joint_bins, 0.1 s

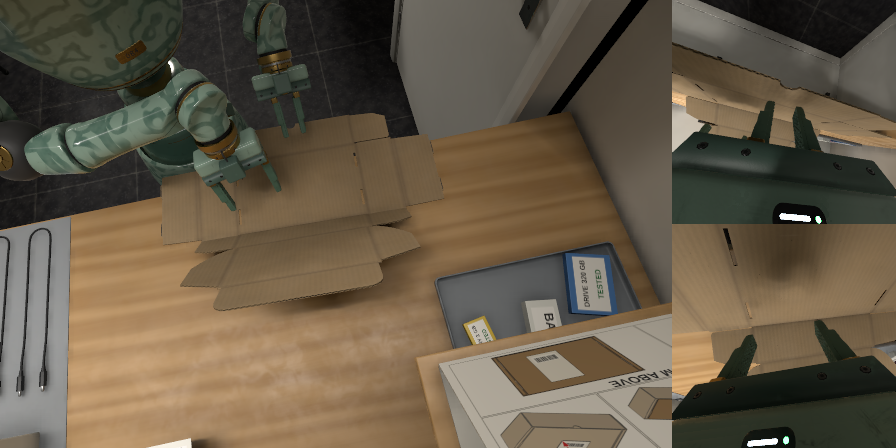R joints 57 3 -69 82 63 -112 120, 515 22 880, 38 -3 -92, 28 96 9, 81. L joints -7 27 -20 121 28 -58 27, 418 176 827, 69 -29 -66, 36 93 -4, 27. Torso joints 356. Base. Camera 879 -12 1578, -30 16 -94, 61 79 -6

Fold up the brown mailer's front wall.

129 119 124 108 120 141 118 238 121 136 135 130 132 133 129 35 128 128 128 128
